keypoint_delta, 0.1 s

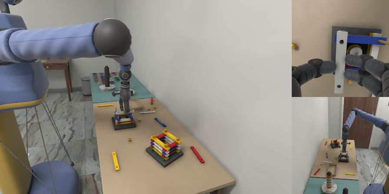R -110 531 953, 0 100 0, -33 0 95, 14, tips 0 -19 158, 15 17 160, -15 17 160. Base. Camera 644, 2 40 92, 100 -5 0

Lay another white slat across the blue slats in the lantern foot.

R499506501497500512505500487t500505498i500496498m500497498 B500500500
